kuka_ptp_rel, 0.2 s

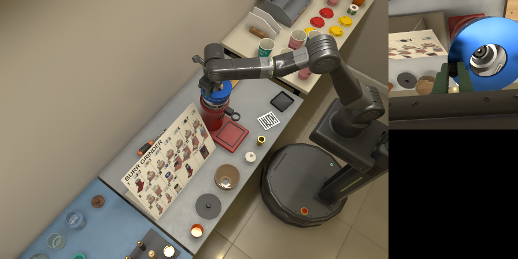R joints -38 52 43 1 84 38, 624 364 361, 0 1 -100, 0 -100 -1, 14. Torso joints 532. Base. Camera 235 1036 1450, 27 -39 -88, -79 -61 3

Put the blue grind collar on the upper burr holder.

PTP_REL {A1 -0.13, A2 0.83, A3 0.77, A4 -0.01, A5 -1.61, A6 0.13}
GRIP(0.0)
